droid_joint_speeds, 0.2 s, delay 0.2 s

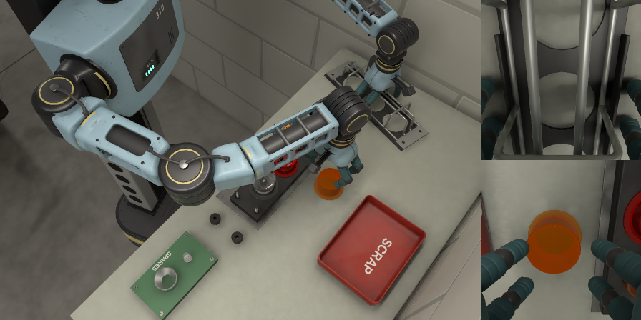R joints 85 13 -83 65 -98 93 70, 557 -48 79, 0 0 -100, -95 31 0, 49, tips 19 -33 131, 19 32 131, -19 32 131, -19 -33 130. L joints 84 31 -94 60 89 -82 86, 597 233 15, 0 0 -100, -55 -84 0, 107, tips 19 62 131, 19 -62 131, -19 -62 131, -19 62 131. Torso joints 679. Base. Camera 596 -530 927, -24 44 -87, 91 40 -5

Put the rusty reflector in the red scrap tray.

[-0.07, -0.14, -0.04, 0.49, -0.02, 0.00, 0.62, 0.55, 0.000, 0.000, 0.000, 0.000, 0.000, 0.000, 0.000, 0.000, 0.000, 0.000, 0.000, 0.000, 0.00, 0.00, 0.00, 0.00, 0.00, 0.00, 0.00, 0.04, 0.000, 0.000, 0.000, 0.000, 0.000, 0.000, 0.000, 0.000, 0.000, 0.000, 0.000, 0.000, 0.000, 0.000, 0.000, 0.00]
